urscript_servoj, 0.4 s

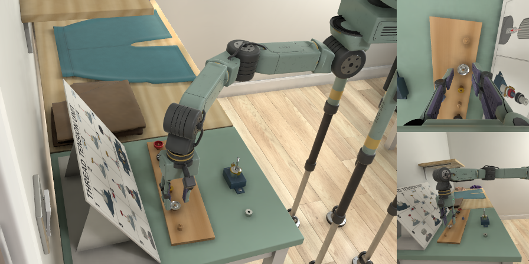R joints -4 95 -89 54 -87 93 -40, 800 349 56, 0 0 -100, 99 14 0, 39. Torso joints 609. Camera 969 1082 885, -21 -75 -63, -98 20 9
servoj([-0.0766, 1.6567, -1.5601, 0.9392, -1.5109, 1.6305, -0.6904])
rq_move(171)
set_torso([0.609])

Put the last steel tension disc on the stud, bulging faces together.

servoj([-0.0747, 1.6499, -1.5637, 0.9437, -1.5151, 1.6221, -0.6882])
